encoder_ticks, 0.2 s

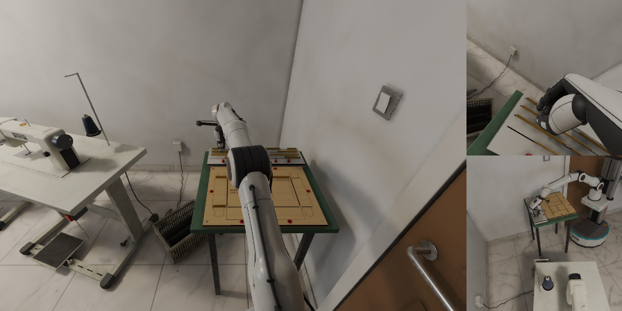R joints 12 52 48 -22 52 1, 889 -172 867, -2 2 -100, 92 -38 -2, 7, tips 21 52 176, 33 80 178, 9 80 177, -14 57 94, -31 55 84. Torso joints 390. Base. Head -23 36. Camera 23 122 1473, 74 -32 -59, -39 -92 0
2181,2641,2597,1798,2637,2062,7,21,52,176,33,80,178,9,80,177,-14,57,94,-31,55,84,390,0,0,2048,1787,2457

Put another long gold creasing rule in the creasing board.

2181,2639,2620,1802,2606,2080,7,21,52,176,33,80,178,9,80,177,-14,57,94,-30,56,85,390,0,0,2048,1787,2457
